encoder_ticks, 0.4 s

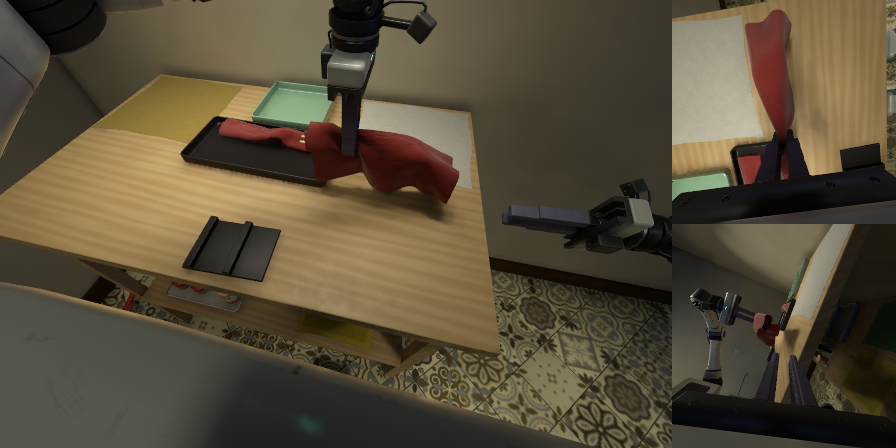R joints 47 45 -51 47 148 -93 152, 514 -233 34, 0 100 -9, 22 -9 -97, 18. L joints 108 18 -103 73 -72 88 -37, 536 93 115, 0 0 -100, -100 -2 0, 10. Torso joints 314. Base. Head 14 54. Camera 141 18 422, 56 14 -81, 25 -97 0
2586,2561,1473,2588,3735,989,3783,18,3273,2255,881,2875,1230,3054,1631,10,314,0,0,2048,2212,2666

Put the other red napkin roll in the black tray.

2587,2561,1474,2589,3735,989,3783,18,3280,2316,872,2868,1225,3069,1565,6,313,0,0,2048,2211,2666
